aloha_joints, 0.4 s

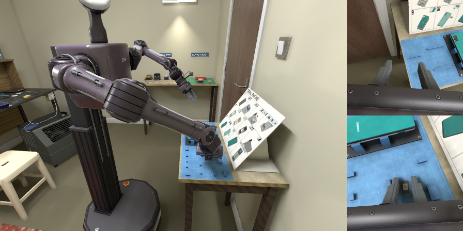R joints 85 25 -122 72 -20 28 -118, 562 -13 16, 1 65 -76, 100 -2 0, 23. L joints 59 110 -77 133 -31 -13 -80, 431 377 166, 64 -9 -77, -14 -99 0, 50. Torso joints 733. Base. Camera 559 -687 535, -23 88 -42, 97 24 -2
[1.022, 1.914, -1.347, 2.323, -0.540, -0.234, -1.401, 0.46, 1.475, 0.436, -2.136, 1.256, -0.347, 0.495, -2.058, 0.21, 0.733, 0.000, 0.000, 0.000]

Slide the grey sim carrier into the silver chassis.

[1.022, 1.914, -1.346, 2.323, -0.541, -0.234, -1.400, 0.46, 1.470, 0.440, -2.134, 1.258, -0.336, 0.491, -2.063, 0.14, 0.733, 0.000, 0.000, 0.000]
